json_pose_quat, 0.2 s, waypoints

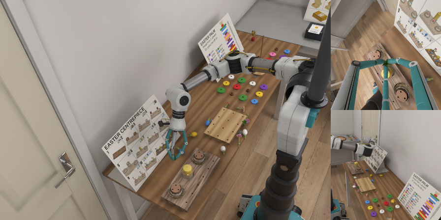R 474 206 158, -11 49 -86, 32 -81 -50, 13, tips 0 -13 199, 11 6 199, -11 6 200. Base. Camera -103 916 1388, 45 -55 -70, -83 -55 -10
{"arm": {"position": [0.474, 0.206, 0.158], "rotation": [0.261, -0.950, -0.169, 0.010], "gripper": 0.013, "thumb": [0.000, -0.013, 0.199], "index": [0.011, 0.006, 0.199], "middle": [-0.011, 0.006, 0.200]}, "base": [0.000, 0.000, 0.000]}

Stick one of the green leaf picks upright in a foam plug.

{"arm": {"position": [0.497, 0.180, 0.138], "rotation": [0.134, -0.973, -0.190, -0.004], "gripper": 0.000, "thumb": [0.000, -0.011, 0.199], "index": [0.008, 0.005, 0.199], "middle": [-0.007, 0.004, 0.198]}}
